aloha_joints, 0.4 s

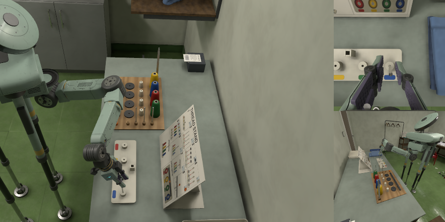R joints 28 110 89 97 94 94 77, 424 -542 932, 38 -14 -91, -35 -94 0, 24. Torso joints 614. Base. Camera 230 -1210 2187, 33 58 -74, 91 -41 8
[0.493, 1.916, 1.559, 1.685, 1.633, 1.644, 1.337, 0.20, 0.614, 0.000, 0.000, 0.000]

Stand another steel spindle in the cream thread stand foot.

[0.416, 1.980, 1.444, 1.751, 1.553, 1.718, 1.339, 0.27, 0.614, 0.000, 0.000, 0.000]
